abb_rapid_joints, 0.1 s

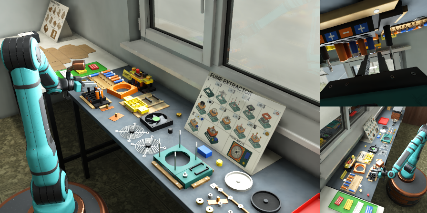R joints -80 -1 133 -97 61 131, 355 531 84, 93 27 -25, -28 96 0, 23. Base. Camera 180 -1197 894, 27 83 -49, 95 -32 -2
MoveAbsJ [-79.5,-0.6,132.7,-97.2,60.8,130.8], vmax, fine, tool0;
g_MoveTo 22.8;
Set_base [0.0,0.0,0.0];

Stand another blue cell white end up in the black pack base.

MoveAbsJ [-79.3,-1.4,130.3,-92.2,58.2,125.5], vmax, fine, tool0;
Set_base [-0.1,0.1,0.0];
